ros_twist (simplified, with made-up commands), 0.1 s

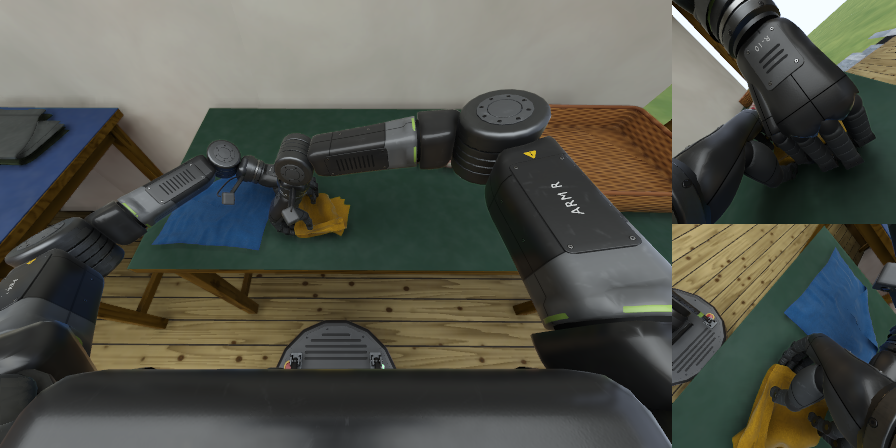R 396 94 826, 1 -38 -92, -1 92 -38, 35, tips 15 22 124, 21 72 125, 4 72 125, -12 72 122, -27 74 109. L 484 89 826, 0 -39 -92, -1 92 -39, 35, tips 15 -22 125, 21 -71 125, 4 -71 125, -13 -72 121, -28 -74 109. Base. Head 0 54. Camera 100 2 1331, 52 0 -85, 0 -100 0

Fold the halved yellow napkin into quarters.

right_twist: {linear: {x: 0.009, y: -0.041, z: 0.125}, angular: {x: 0.05, y: -0.06, z: -0.08}}
right_gripper: {position: 0.035}
right_thumb: {thumb_x: 0.000, thumb_y: 0.000, thumb_z: 0.000}
right_index: {index_x: 0.000, index_y: 0.000, index_z: 0.000}
right_middle: {middle_x: 0.000, middle_y: 0.000, middle_z: 0.000}
right_ring: {ring_x: 0.000, ring_y: 0.000, ring_z: 0.000}
right_little: {little_x: 0.000, little_y: 0.000, little_z: 0.000}
left_twist: {linear: {x: -0.002, y: 0.023, z: 0.117}, angular: {x: 0.00, y: 0.00, z: 0.00}}
left_gripper: {position: 0.037}
left_thumb: {thumb_x: -0.001, thumb_y: -0.021, thumb_z: -0.006}
left_index: {index_x: 0.000, index_y: 0.000, index_z: 0.000}
left_middle: {middle_x: 0.000, middle_y: 0.000, middle_z: 0.000}
left_ring: {ring_x: 0.000, ring_y: 0.000, ring_z: 0.000}
left_little: {little_x: 0.000, little_y: 0.000, little_z: 0.000}
cmd_vel: {linear: {x: 0.000, y: 0.000}, angular: {z: 0.00}}
head: {pan: 0.00, tilt: 0.00}
